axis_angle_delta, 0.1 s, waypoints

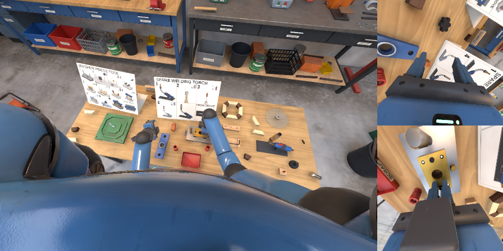R 469 -34 65, 0 0 -100, 100 -8 0, 13. L 422 282 136, 63 12 -77, 71 31 63, 65. Base. Camera 91 11 923, 43 7 -90, 17 -99 0

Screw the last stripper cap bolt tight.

right position: -0.6 -0.2 0.0; rotation: 0.00 -0.01 1.00 54.6
left position: 0.0 -0.1 0.0; rotation: 0.06 -0.74 -0.67 0.2
base: 0.0 0.0 0.0
